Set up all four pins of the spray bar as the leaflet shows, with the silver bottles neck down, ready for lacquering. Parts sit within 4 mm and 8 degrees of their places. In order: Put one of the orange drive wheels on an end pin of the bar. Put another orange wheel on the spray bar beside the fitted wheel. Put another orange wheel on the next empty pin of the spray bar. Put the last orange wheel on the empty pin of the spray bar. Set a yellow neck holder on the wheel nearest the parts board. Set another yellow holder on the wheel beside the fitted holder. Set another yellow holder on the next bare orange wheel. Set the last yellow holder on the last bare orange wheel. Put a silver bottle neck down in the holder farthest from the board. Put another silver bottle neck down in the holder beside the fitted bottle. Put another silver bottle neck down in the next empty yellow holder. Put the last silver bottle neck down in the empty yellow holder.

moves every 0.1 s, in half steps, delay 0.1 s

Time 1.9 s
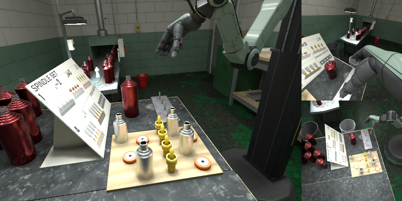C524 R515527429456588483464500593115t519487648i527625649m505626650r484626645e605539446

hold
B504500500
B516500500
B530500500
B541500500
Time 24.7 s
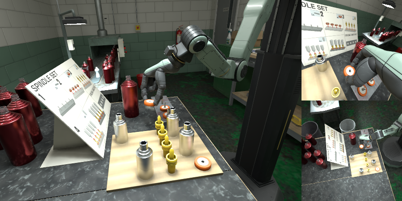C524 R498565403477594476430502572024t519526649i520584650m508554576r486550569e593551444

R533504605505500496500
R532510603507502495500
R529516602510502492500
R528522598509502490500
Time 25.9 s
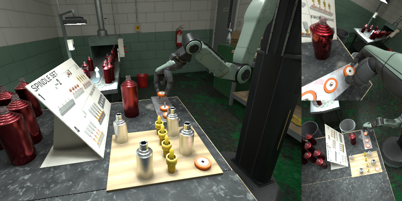C524 R511576447488598487433502574024t519526649i520584650m508554576r486552567e610562466

R501510502495500498500
R499516503
R500522500497500499500
R500530500
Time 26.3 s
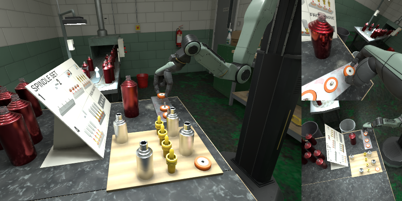C524 R511579447489598484433504574024t519526649i520584650m508554576r486552567e611562467

R500538500t502519496i503482496
R500536500t501507499i501494499
R500530500t500499500i500501500
R500516500
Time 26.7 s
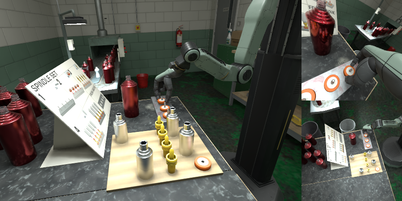C524 R511586447489598484433505574025t519525649i520585650m508554576r486552567e613562468

hold
Rt500499500i500500499
Rt500497500i500502500
Rt500494500i500507500m500499504r500498504
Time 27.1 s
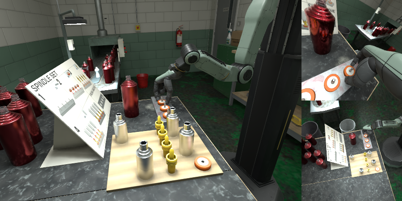C524 R511587447489598484433505574028t519523649i520587650m508554576r486552567e614563468

Rt500495500m500498508r500498506
Rt500498500i500503500m500498509r500499506
R500496500t501501500m500500507r500499507
R501470497m500501505r500499506
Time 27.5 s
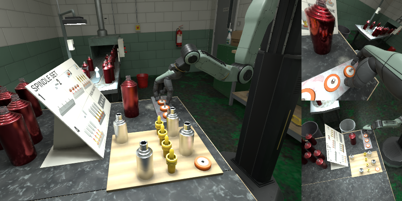C524 R511587447489598484433505574034t519519649i520593650m508552585r486550573e614563468

R504442492499502503500t500499500i500501500m500501504r500498505
R511436471493506509500i500502500r500499503
R518442449486510515500
R527448427483512517500
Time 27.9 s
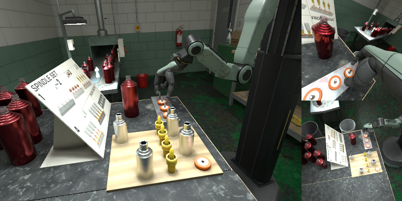C524 R512576443484597480435505576036t519518649i520594650m508553589r487548579e612562467

R531456413477514519500
R532464408475516519500
R532470404474516516500
R533476401475514513500
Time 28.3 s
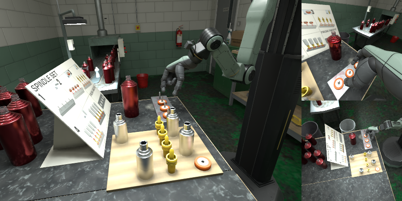C524 R519566423467589467443509582036t519518649i520594650m508553589r487548580e615562463

R533484401476516510500
R533492400475516509500
R532498398477516506500
R534508397480518505500
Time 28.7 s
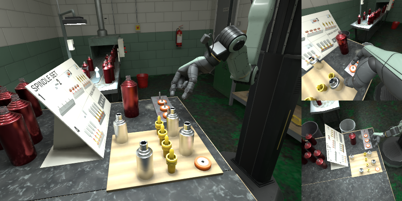C524 R526562401455578457453520586036t519518649i520594650m508553589r487548580e615561457

R534514397484520503500
R532522398488520502500
R530528398490518501500
R530532405496518501500
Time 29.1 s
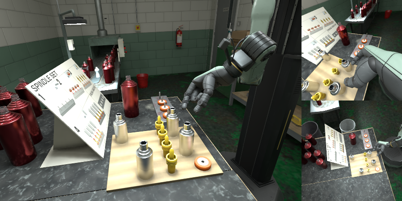C524 R533566378446572457466528590036t519518649i520594650m508553589r487548580e614558445

R530534409501518502500
R524534422505516502500
R520532436509514501500
R516530443511512500500
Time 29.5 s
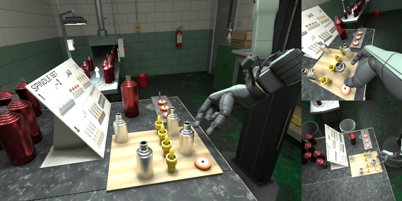C524 R539574359438571466478525594036t519518649i520594650m508553589r487548580e614551429

R514526450515508499500
R512522462516506498500
R510518469516506498500
R507516472518504498500
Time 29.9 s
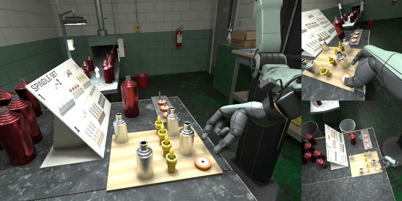C524 R542579350436574480485514598036t519518649i520594650m508553589r487548580e612542414

R505512479518502498500
R504508486516502497500
hold
hold
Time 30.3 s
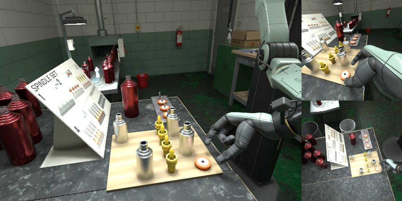C524 R543582346436576491488502599036t519518649i520594650m508553589r487548580e611531403

R501500502
hold
R496504499
R484516497
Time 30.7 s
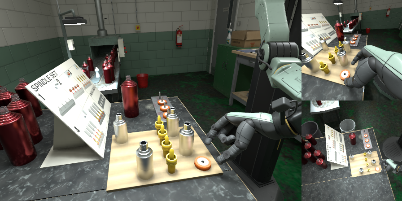C524 R543582346437577490487502599036t519518649i520594650m508553589r487548580e611531403

R475528496t500501500i500499500
R475530496
R478526497t500503500i500498500
R482520498t500505500i500495500
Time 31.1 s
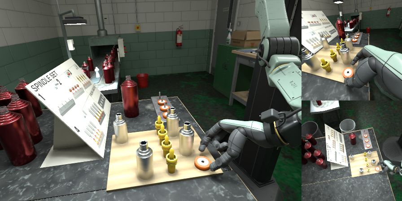C524 R538588345436577491488502599035t519519649i520593650m508553589r487548580e608526400

R489514498t500505500i500495500
R495506498t500505500i500495500
R498502501t500504500i500495500
Rt500504500i500495500
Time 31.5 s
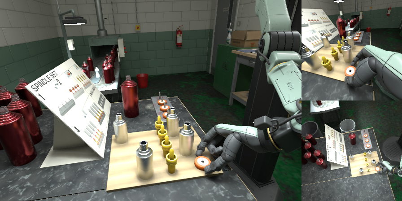C524 R536590345436577491488502599027t520524649i520588650m508553589r487548580e605522397

Rt500502499i500498499
R500492500t500511498i501489498m500500498r500500498
R499470498t502520495i503481495m500499496r500500496
R500450500498500501500t502524494i504477494
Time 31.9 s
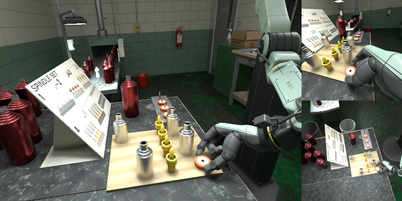C524 R536589345437577491487502599025t519526649i520586650m508553588r487548579e606522397

R499442503494500502500m500500496r500500496
R498442507490498501500t502524494i503477494m500500496r500500497
R499444509488498502500m500500496r500500497
R498454513484498503500m500500496r500501497
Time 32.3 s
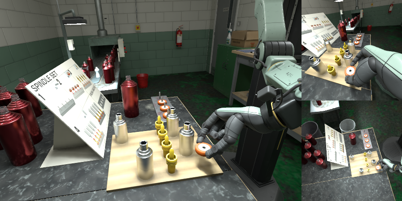C524 R535576345437576485486508599023t520527648i520585650m508552583r487548574e607530403

R497462516480496503500
R497468522477494502500m500500496r500501497
R495468527477492502500
R492466532477490502500m500501497r500501497
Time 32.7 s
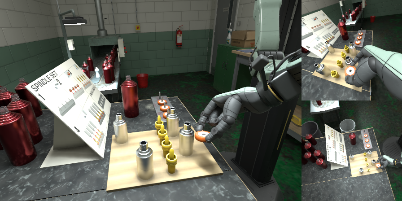C524 R535568348437572471482523596023t520526648i520585649m508552578r486550570e609539413

R493462534477490500500
R490458539479486501500
R488452544479482501500m500501499r500501499
R488448551480480503500
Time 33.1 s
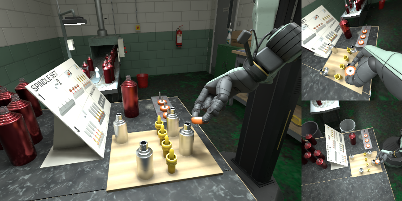C524 R533558356441566453473539588024t520527648i520585649m508553576r486551568e610548425

R489442559482478504500
R489436565484476508500
R486432569485474512500
R486430575490472514500
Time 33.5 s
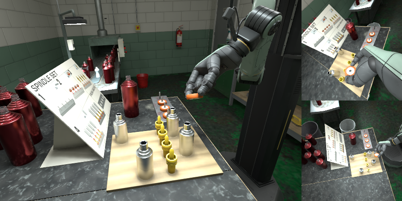C524 R531544368449556434456549575024t520527648i520585649m508554576r486551567e610555438

R486434581495472517500
R487442585498472518500
R485452584505472520500
R482464582512472521500
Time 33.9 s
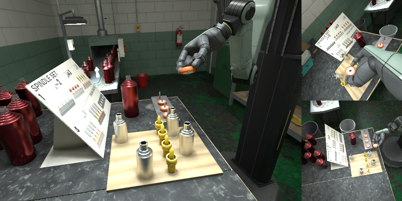C524 R528530386460548422435545561024t520527648i520585649m508554576r486551567e610559451

R476476578515474520500
R471488576517476519500
R470502578521478518500
R472512584524478515500
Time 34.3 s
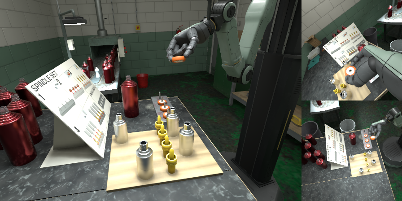C524 R523526404468552421418526550024t520527648i520585649m508554576r486551567e610561461

R476522589524480515500
R479530590524480515500
R480540589525480510500
R480548588524482509500
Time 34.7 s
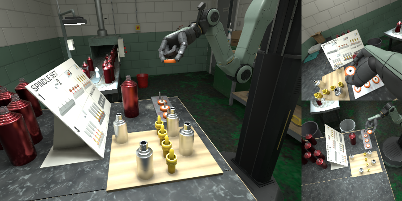C524 R518532424475564427408509539024t520527648i520585649m508554576r486551567e613563470

R478558584521484505500
R479562579518484504500
R482566576515486501500
R483572572511486500500
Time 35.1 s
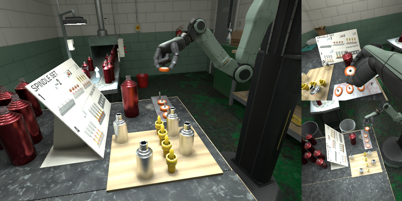C524 R513545442482573434404500527024t520527648i520585649m508554576r486551567e618564475

R484576569508488499500
R485580567505490496500
R484580563503490497500
R486578556501492497500
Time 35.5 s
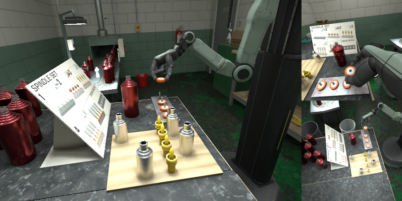C524 R510563458489576436401500517024t520527648i520585649m508554576r486551567e620564478

R492566537501494497500
R496552518
R498528507
hold
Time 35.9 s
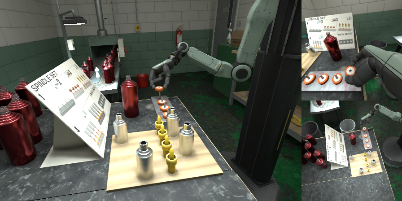C524 R508576465493576436401502513024t520527648i520585649m508554576r486551567e620564479

hold
hold
R500500500
R502504499
R502514499
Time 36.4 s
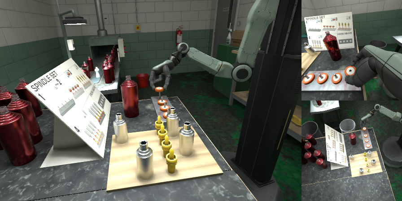C524 R508576465493577436401502513024t520527648i520585649m508554576r486551567e621564479

R502526499
R500536500499500498500
R500542500t501512498i501488498
R500542500t500501500i500499500
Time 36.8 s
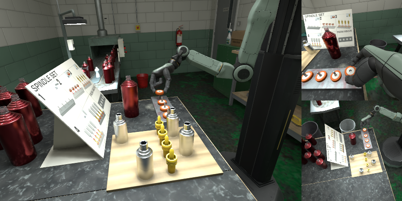C524 R508582465493577436401502513024t520526648i520585649m508554576r486551567e622564479

R500530500t500499500i500501500
R502514499
Rt500499500i501500500
R500500500i500501500
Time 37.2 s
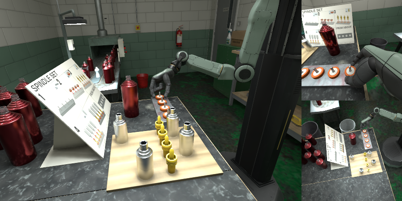C524 R508588465493577436401502513027t520525649i519587650m508554576r486551567e624564478

Rt500495500i500504500m500500501r500500501
R500500500i500505500m500499506r500498506
Rt500497500m500499507r500499506
Ri500501500m500500507r500499506
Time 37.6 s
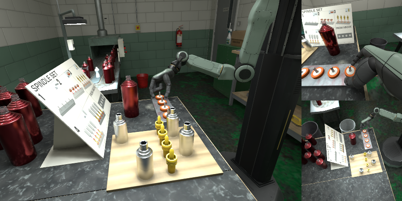C524 R508588465493577436401502513033t519520649i520592650m508553579r487550571e624564478

R500484500m499500507r500499506
R501456497m499499506r500499506
R506442487501494504500t500504500i500497500m500499505r500499504
R514446472505486507500i500498500
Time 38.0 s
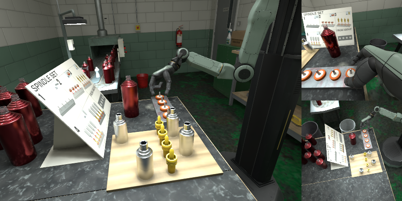C524 R509582464493577436401502513033t519520649i520592650m508552588r487549578e623564478

R518454455508480510500t501511499i501490499m500500499r500500499
R522462441508474512500t500501500i500498500m500500501r500500501
R521472433508470512500t500505499i500495499m500500499r500500499
R514476431508468512500t499496500i499503500m500500501r500500501
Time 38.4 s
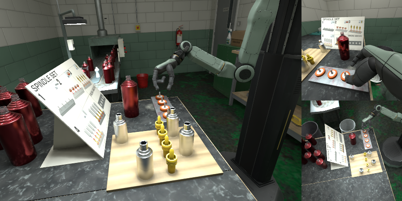C524 R513573454497580440400493496023t520527648i520586650m508552589r487549579e623564478

R507478430507466513500
R503482429506466511500
R498486427506466511500i500501501
R491490425505466509500
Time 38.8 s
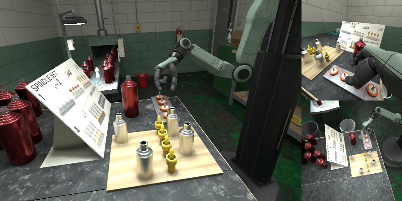C524 R515568438504584446406486470027t519524648i520588649m508552589r487549580e619564477

R486494422505464507500
R481496420504464505500
R473500416505466502500
R468504414504466501500
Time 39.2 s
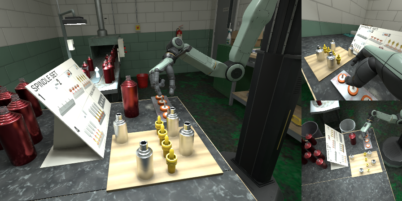C524 R513567421514586452418483445027t519524648i520589650m508552589r487549580e606561475

R461506414503466497500
R458508415504468492500
R458510422503472490500
R460512435504478488500
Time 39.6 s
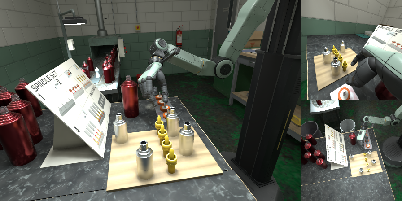C524 R505569402529587461435488425027t519524648i520589650m508552589r487549580e587554467

R464512445504482486500
R469510454504486486500
R475508466504490486500
R484506478503494490500
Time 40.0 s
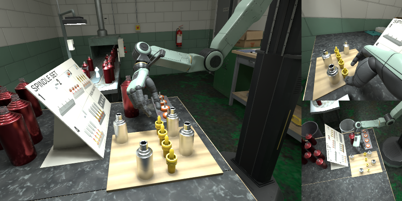C524 R499572390544584469445498417027t519524648i520589650m508552589r487549580e570542459

hold
R500498500500502500500
R501498502
hold
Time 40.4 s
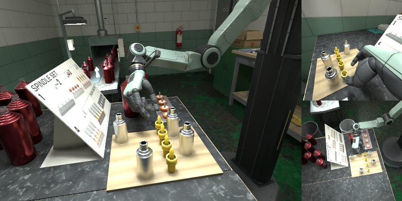C524 R498572389547583470446500416027t519524648i520589650m508552589r487549580e565537457

R503510497
R512524492
R519532489t500503501i500495500
R521534488t500505501i500494500
